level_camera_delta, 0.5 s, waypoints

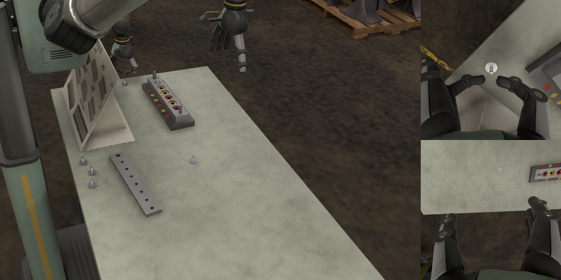R 89 591 1174, 0 100 0, -41 0 91, 126, tips 0 -75 145, 23 74 147, 0 74 147, -23 74 147. L -308 960 1704, 0 100 0, 91 0 -41, 18, tips 0 18 129, 23 -98 133, 0 -17 130, -23 -103 129. Base. Camera 1008, 3 60 80, 100 -6 0

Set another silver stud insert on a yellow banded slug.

R500500500 L499544497500500500499t500500500i500495495m500500500r500500500 B500500500
